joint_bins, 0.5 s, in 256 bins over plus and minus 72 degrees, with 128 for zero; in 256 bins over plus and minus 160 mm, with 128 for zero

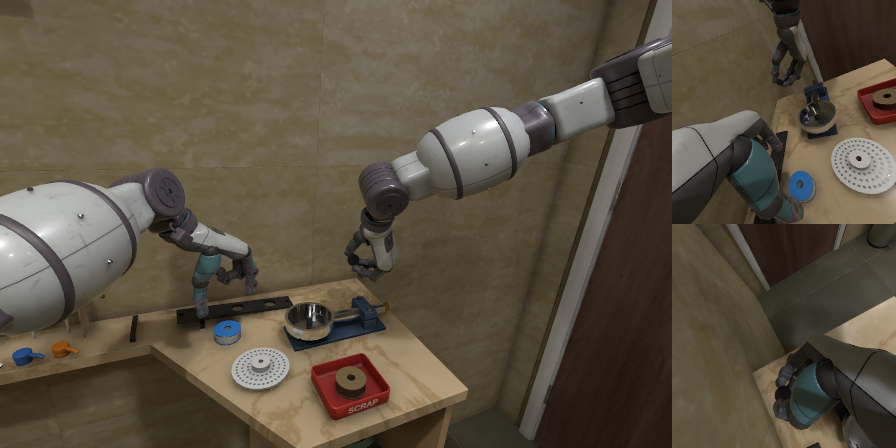R joints 94 55 -115 107 51 -64 -133, 691 -341 116, 82 6 -58, -50 -43 -75, 18, tips 22 39 152, 34 77 154, 9 78 154. L joints 56 24 -55 83 71 -64 -34, 700 -28 95, 0 -1 -100, -26 96 -2, 59, tips 21 -4 153, 21 -112 155, 9 -55 92. Torso joints 560. Base. Camera 98 157 476, 76 -56 -33, -57 -82 6

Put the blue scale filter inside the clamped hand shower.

128 128 128 128 128 128 128 7 128 128 128 128 128 128 128 128 128 124 126 127 120 127 134 121 77 128 116 128 128 140 128 128 128 128 128 128 128 128
